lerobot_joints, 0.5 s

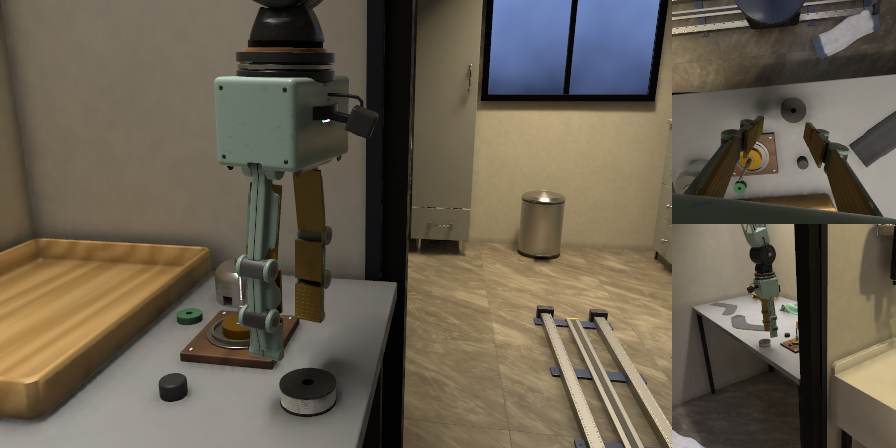R joints -3 51 114 -2 14 18, 734 32 862, 2 -1 -100, 22 98 0, 80. Torso joints 246. Base. Camera 579 557 1108, 19 -95 -26, -98 -19 -1
{"j1.pos": -2.9, "j2.pos": 51.5, "j3.pos": 113.9, "j4.pos": -2.3, "j5.pos": 13.6, "j6.pos": 17.8, "grip.pos": 46, "t1.pos": 245.9, "forward.pos": 0.0, "left.pos": 0.0, "turn_left.pos": 0.0}

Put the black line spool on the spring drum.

{"j1.pos": -4.8, "j2.pos": 52.3, "j3.pos": 115.9, "j4.pos": -0.6, "j5.pos": 11.8, "j6.pos": 18.2, "grip.pos": 46, "t1.pos": 245.8, "forward.pos": -0.1, "left.pos": -0.3, "turn_left.pos": 0.0}
